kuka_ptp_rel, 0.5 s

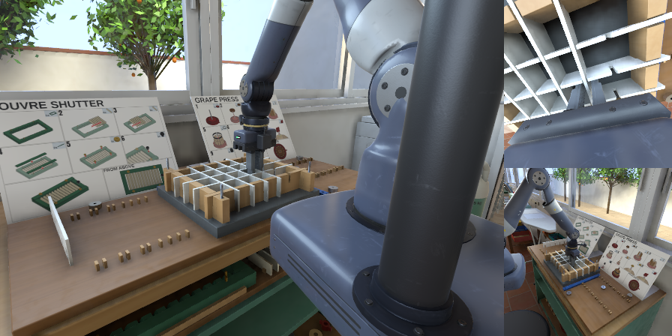R joints -6 45 98 0 37 -9, 472 47 79, 0 0 -100, 27 -96 0, 15. Torso joints 513. Base. Camera -182 360 317, 87 -40 -29, -42 -91 2

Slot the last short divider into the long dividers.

PTP_REL {A1 -0.71, A2 -5.21, A3 -0.21, A4 -0.01, A5 5.43, A6 0.72}
